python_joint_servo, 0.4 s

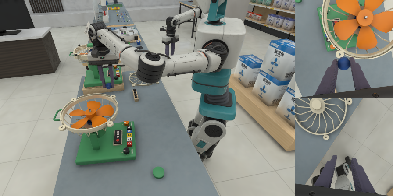R joints 116 68 -115 127 -83 83 -90, 353 -285 211, 0 0 -100, -55 -83 0, 38. L joints 102 53 -87 82 96 -103 143, 510 349 306, 0 0 -100, 92 39 -1, 31. Torso joints 389. Base. Camera 72 980 756, 28 -76 -59, -94 -33 -2
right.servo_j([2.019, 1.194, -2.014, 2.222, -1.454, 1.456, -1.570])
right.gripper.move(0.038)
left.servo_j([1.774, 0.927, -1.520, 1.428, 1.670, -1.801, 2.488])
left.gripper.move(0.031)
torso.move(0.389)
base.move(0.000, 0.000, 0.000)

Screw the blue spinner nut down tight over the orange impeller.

right.servo_j([2.024, 1.193, -2.011, 2.221, -1.448, 1.461, -1.571])
left.servo_j([1.783, 0.942, -1.564, 1.093, 1.598, -1.790, 2.599])
left.gripper.move(0.000)
torso.move(0.386)
